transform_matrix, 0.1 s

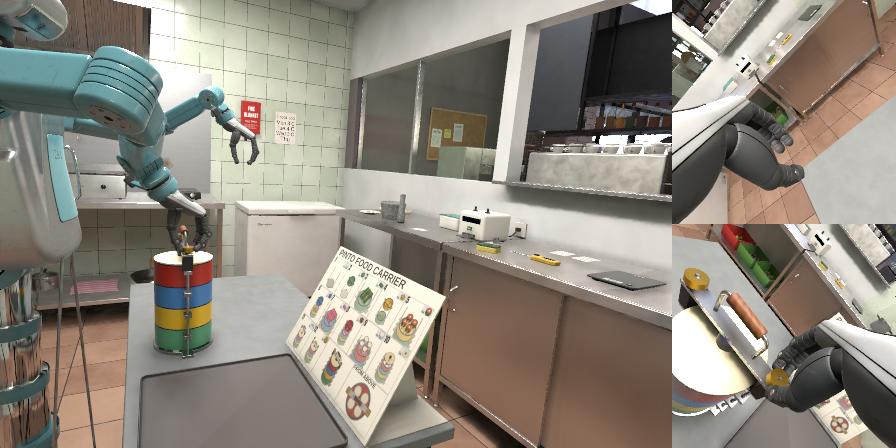R 377 -146 1057, -1 0 -100, 97 24 -1, 20, tips 15 30 124, 24 64 125, 7 65 125. L 598 250 1258, 0 0 -100, -100 0 0, 28, tips 15 -25 125, 21 -68 126, 4 -69 125. Base. Camera 273 -1104 1279, 45 88 -16, 89 -45 6
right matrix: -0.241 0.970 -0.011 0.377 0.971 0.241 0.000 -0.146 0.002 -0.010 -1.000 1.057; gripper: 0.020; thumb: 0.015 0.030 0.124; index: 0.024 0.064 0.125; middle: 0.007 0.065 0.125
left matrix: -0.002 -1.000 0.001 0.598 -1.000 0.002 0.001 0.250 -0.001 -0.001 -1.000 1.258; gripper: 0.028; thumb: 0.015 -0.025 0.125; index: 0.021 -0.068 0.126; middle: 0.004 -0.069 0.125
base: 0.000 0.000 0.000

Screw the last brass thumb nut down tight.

right matrix: 0.234 0.972 0.000 0.378 0.972 -0.234 0.000 -0.146 0.000 0.000 -1.000 1.058; gripper: 0.005; thumb: 0.016 0.044 0.119; index: 0.023 0.058 0.123; middle: 0.006 0.059 0.122
